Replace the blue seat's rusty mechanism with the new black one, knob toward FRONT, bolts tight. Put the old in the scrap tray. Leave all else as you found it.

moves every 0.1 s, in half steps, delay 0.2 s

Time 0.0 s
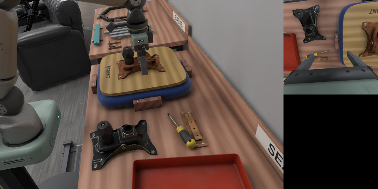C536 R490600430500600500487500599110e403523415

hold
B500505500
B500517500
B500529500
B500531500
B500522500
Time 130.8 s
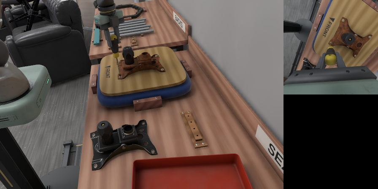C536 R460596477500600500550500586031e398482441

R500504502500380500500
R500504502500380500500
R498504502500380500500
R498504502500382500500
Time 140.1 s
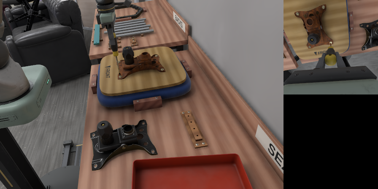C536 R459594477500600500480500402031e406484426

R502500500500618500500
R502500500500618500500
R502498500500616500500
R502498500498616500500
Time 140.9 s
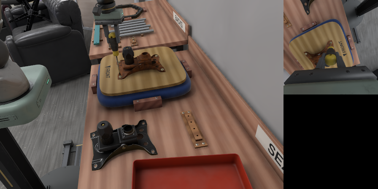C536 R460594478500600500414500551031e400482435

R500500500500618500500
R500498498500618500500
R500498498500618500500
R500500498500618498500
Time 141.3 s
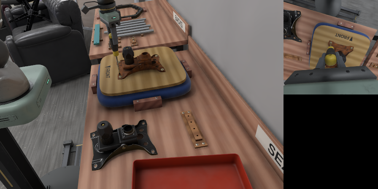C536 R460594477500600500475500597031e398482438

R500500498500618498500
R500500498500618500500
R498500498500616500500
R498500500500616500500
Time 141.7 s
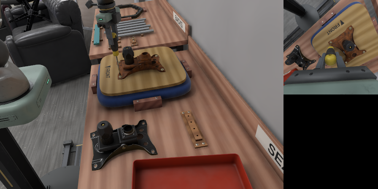C536 R460594477500600500561500579031e396482442

R498500500502618500500
R498500500500618500500
R498500500500618500500
R498500502500614500500
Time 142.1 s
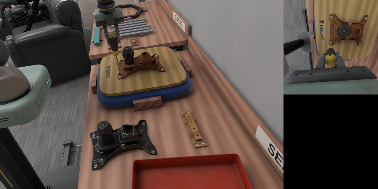C536 R460594477500600500600500502031e394482445

R498500500500600500500
R498500500500586500500
R500500500500574500500
R500508500500544500500e496504517
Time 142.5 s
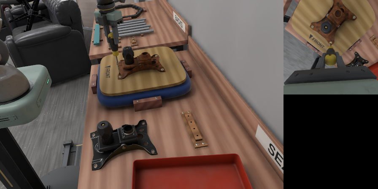C536 R459594477500600500565501424031e393482447

R500514500500508500500
R500510500498452500500
R502504500500406500500
R502504498500386500500
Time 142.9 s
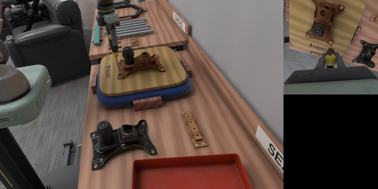C536 R459595477500600500555500416031e393482449

R502504498500380500500
R502504498500380500500
R502504500500380500500
R502504500500380500500
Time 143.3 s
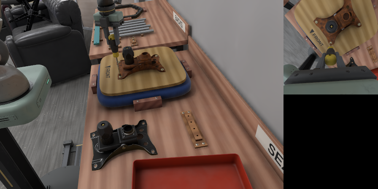C536 R460595477500600500599500486031e395482446

R502504500500380500500
R502504500500380500500
R502504502500380500500
R502504502500380500500
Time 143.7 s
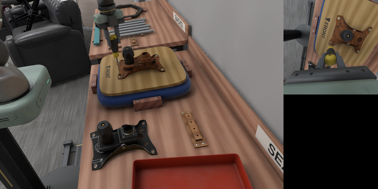C536 R460595477500600500565500576031e397482442

R500504502500380500500
R500504502500380500500
R500504502500380500500
R500504502500380500500
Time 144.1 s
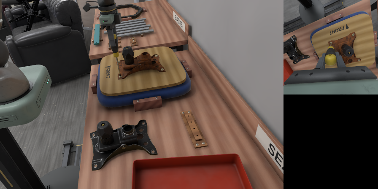C536 R460595477500600500481500598031e399482439

R500504502500380500500
R498504502500380500500
R498504500500382500500
R498504500500382500500
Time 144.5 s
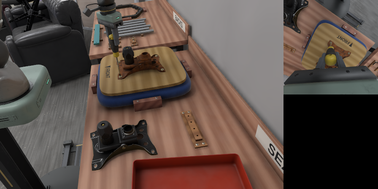C536 R460595478500600500411500546031e401483436

R498504500500380500500
R498504500500380500500
R498504498500380500500
R500504498500380500500
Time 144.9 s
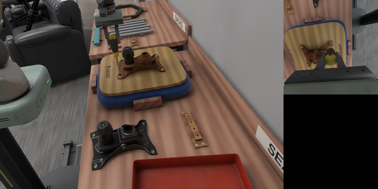C536 R460595478500600500405500470031e403483432

R500504498500380500500
R500504498500380500500
R500504498500380500500
R500504498500380500500
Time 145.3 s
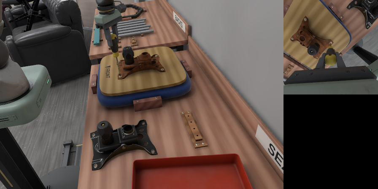C536 R459595478500600500464500407031e406484427

R500504498500388500500e525512464
R502504498500430500500
R502504498
R500504500500494500500
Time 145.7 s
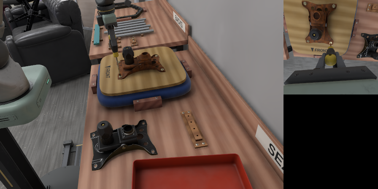C536 R459595477500600500544500410031e410486421

hold
hold
R500496500
R500488500500508500500
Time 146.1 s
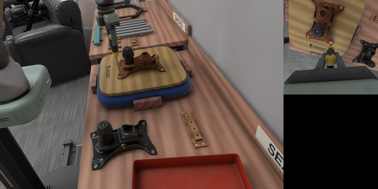C536 R459595477500600500549500413031e410486421

R500488500500550500500
R500496500500594500500
R500500502500614500500
R500498502500616500500
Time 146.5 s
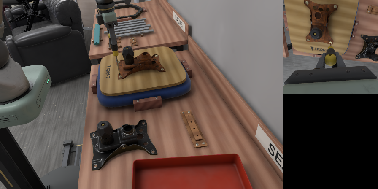C536 R459594477500600500502500400031e407485423

R500498502500616500500
R502498502500618500500
R502500502500618500500
R502500502500616500500
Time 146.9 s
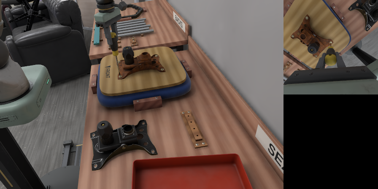C536 R459593478500600500431500428031e403483429

R502500500498618500500
R502500500498618500500
R502500500500616500500
R502498500500618500500
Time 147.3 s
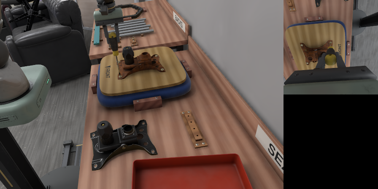C536 R460594478500600500402500520031e401482434

R502498498500618500500
R502500498500618498500
R500500498500618500500
R500500498500616500500
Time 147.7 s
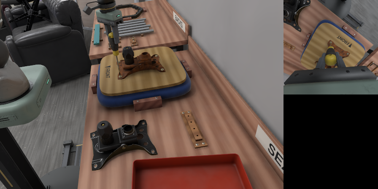C536 R460594477500600500445500584031e399482437

R500500498500616500500
R500500498500618500500
R500500498500618500500
R498500498500618500500
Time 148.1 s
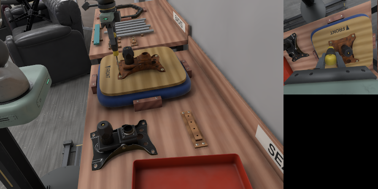C536 R460594477500600500531500595031e397482440

R498498498500618500500
R498498500500616500500
R498500500500616500500
R498500500500618498500
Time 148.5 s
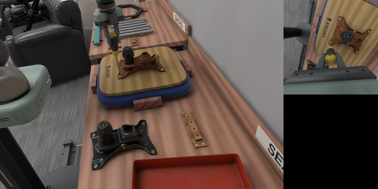C536 R460593477499600500597501525031e395482443

R498500500500618498500
R498500500500614500500
R498500500500600500500
R498500502500584500500
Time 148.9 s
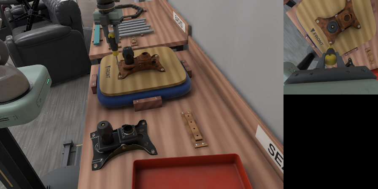C536 R460594477500600500581500442031e393482446

R498500500500572500500
R500506500500546500500
R500514500500512500500
R502512500500458500500
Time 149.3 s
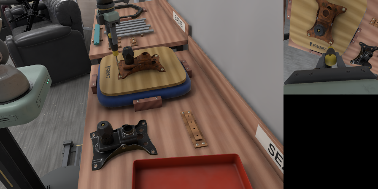C536 R459594477500600500550500413031e392482449

R502504498500410500500
R502504498500386500500
R502504498500380500500
R502504500500380500500
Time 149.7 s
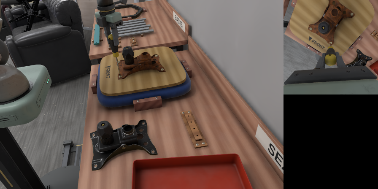C536 R459595477500600500588500452031e394482447

R502504500500380500500
R502504500500380500500
R502504500500380500500
R502504500500380500500
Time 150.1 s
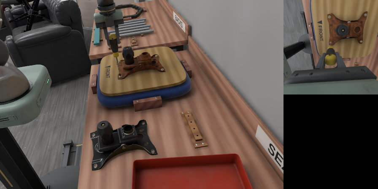C536 R460595477500600500592500539031e396482443

R502504502500382500500
R502504502500380500500
R500504502500380500500
R500504502500380500500
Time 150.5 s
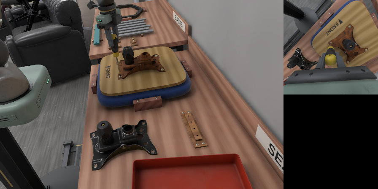C536 R460595477500600500527500596031e398482440

R500504502500380500500
R500504502500380500500
R500504502500380500500
R498504502500380500500
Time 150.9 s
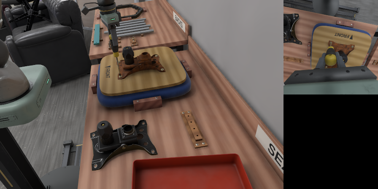C536 R460595478500600500442500581031e400482437

R498504502500380500500
R498504500500382500500
R498504500500382500500
R498504500500380500500
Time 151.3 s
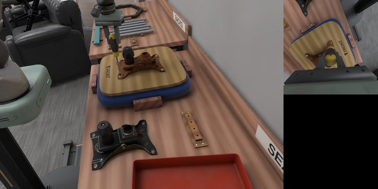C536 R460595478500600500400500505031e402483433

R498502498500380500500
R498502498500380500500
R498502498500380500500
R500502498500380500500
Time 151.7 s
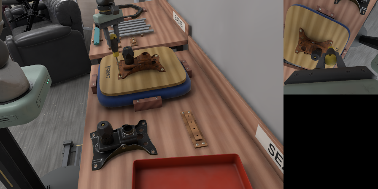C536 R459595478500600500443500418031e404483429

R500502498500382500500
R500502498500382500500
R500502498500386500500
R502502498500426500500
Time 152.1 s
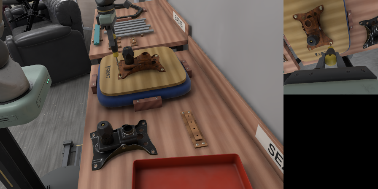C536 R459595477500600500518500402031e408485423

hold
R500502500500496500500
hold
R500502500500500500507
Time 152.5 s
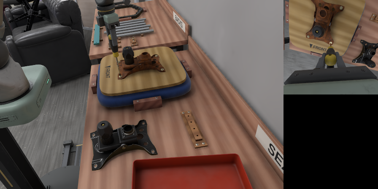C536 R459595477500600500548500413031e410486421

R500498500
R500494500
R500488500
R502482500500504500500
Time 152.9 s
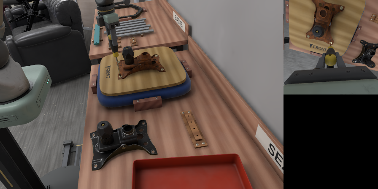C536 R459594477500600500549500413031e409486420

R506468497500534500500
R509456491500570500500
R521462479500590500500
R536478467500596500500
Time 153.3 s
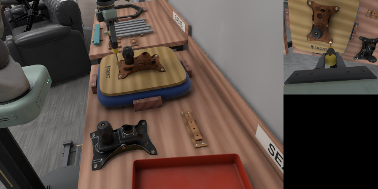C536 R461587476500600500515500401032e404483422

R545494459500598500500
R544500457500600500500
R542504457500600500500
R542506457498598500500
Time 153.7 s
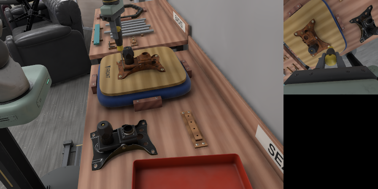C536 R470585467500600501443501418032e404483423

R544504457498598500500
R542504457500600500500
R542504457500600498500
R543506459500600498500
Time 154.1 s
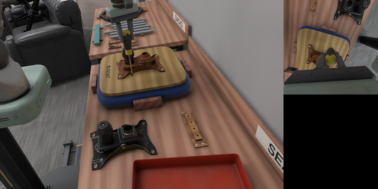C536 R478586458500600500404500471032e407485424

R544506457500600500500
R544504457500600500500
R542504457500598500500
R543506459500598500500
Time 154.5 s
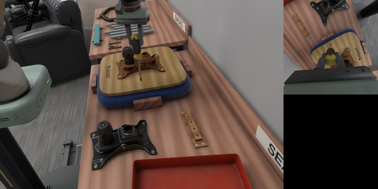C536 R488588449500600500411500545032e411487425

R544506457500600500500
R543506459500600498500
R543510459500600498500
R541516460500600500500
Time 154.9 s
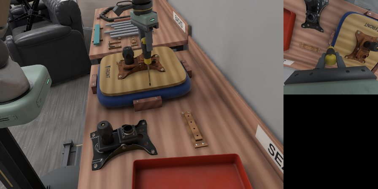C536 R499589439500600500476500597032e417491426

R539524462500598500500
R535530465500600500500
R530540471500600498500
R525548476500600498500
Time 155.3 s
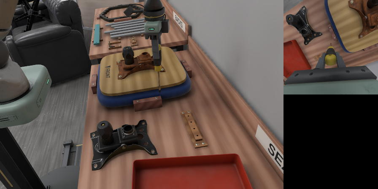C536 R506594431500600500541500591032e425496429

R516554486500598500500
R510558488500596500500
R507558495500576498500
R502554498500548500500
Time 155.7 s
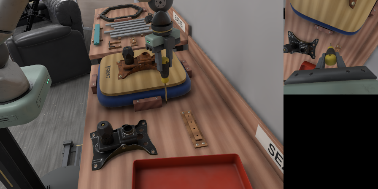C536 R510606427500600500592500538032e432503433

R500542498500524500500
R500532500
R498518502
R498510500
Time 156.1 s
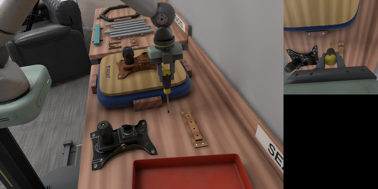C536 R511616427500600500599500516032e435508436

R500504488
R504506471
R507508454
R508512444498500500507
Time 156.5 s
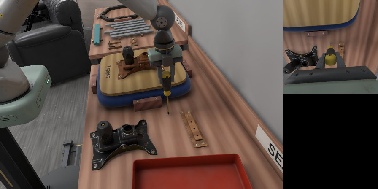C536 R511616425500600501599500516032e436508434

R509518438
R510526432
R510534430
R510542428
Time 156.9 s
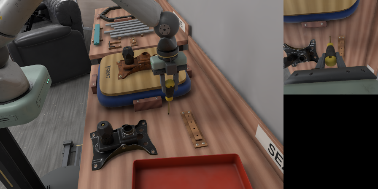C536 R513619411500600501599500515032e439511428

R510552430
R511556436
R510562444
R509564450
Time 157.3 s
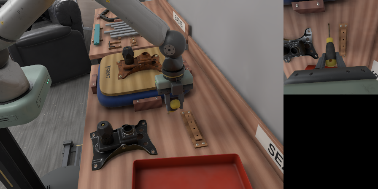C536 R515630396500600501599500516032e445520419

R506566459
R505566467
R505564477
R504558483
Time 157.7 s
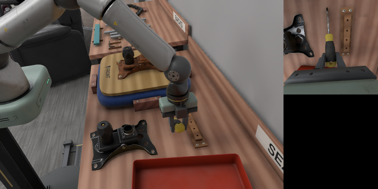C536 R517646387500600501599500516032e450531413

R501546490
R501534494
R500520498
R500508500
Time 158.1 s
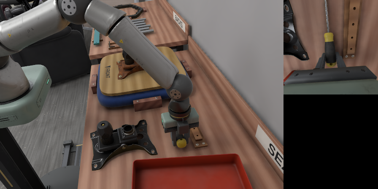C536 R517656385500600501599500516032e453538410

hold
hold
R500500500498500500514
hold
hold
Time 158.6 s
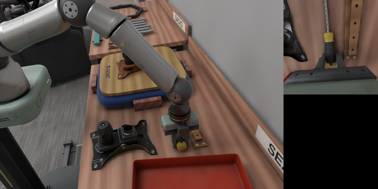C536 R517656385500600500599500516046e453539410

hold
R500488500
R500460500
R504440514500490500500
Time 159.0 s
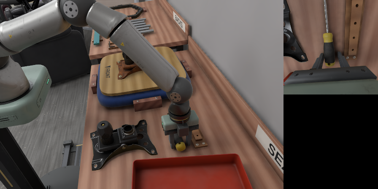C536 R517656385500600500599500516046e453538411

R510438541500470500500
R518446566500452500500
R522456582500446500500
R523466590500444502500
